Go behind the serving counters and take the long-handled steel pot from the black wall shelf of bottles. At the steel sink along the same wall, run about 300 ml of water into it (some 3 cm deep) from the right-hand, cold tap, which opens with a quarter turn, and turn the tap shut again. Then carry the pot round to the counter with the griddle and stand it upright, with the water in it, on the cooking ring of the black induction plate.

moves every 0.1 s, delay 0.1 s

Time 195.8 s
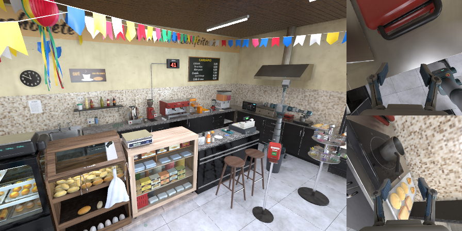C516 R999768999567529568547412491067e999718999 L999781999531593522512519402077e999724999

hold
hold
hold
hold
hold
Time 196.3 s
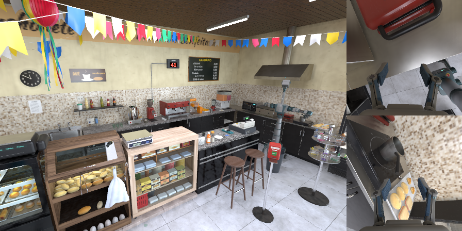C516 R999768999567529568547412491067e999718999 L999781999531593522512519402077e999724999

hold
hold
hold
hold
hold
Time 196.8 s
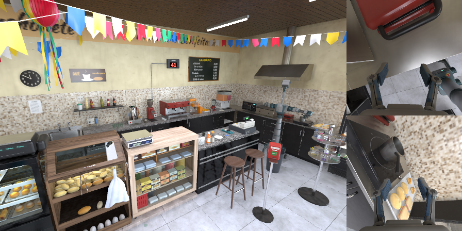C516 R999768999567529568547412491067e999718999 L999781999531593522512519402077e999724999

hold
hold
hold
hold
hold
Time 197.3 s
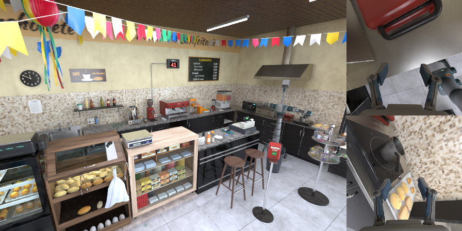C516 R999768999567529568547412491067e999718999 L999781999531593522512519402077e999724999

done
